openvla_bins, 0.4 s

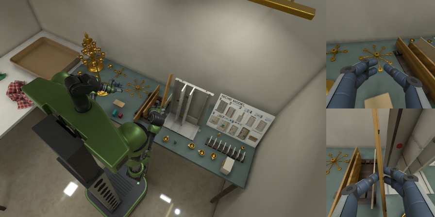R -16 -6 1495, 37 -24 90, 90 33 -29, 3, tips 0 -9 144, 12 11 147, -12 11 146. L -337 -174 1665, 59 -18 79, 69 61 -39, 13, tips 0 15 146, 12 -14 146, -12 -14 146. Base. Camera 2276, 6 -56 -83

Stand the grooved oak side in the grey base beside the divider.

139 137 135 190 152 122 0 128 128 128 128 128 128 128 128 128 128 128 128 128 128 128 26 128 128 128 128 128 128 128 128 128 128 128 128
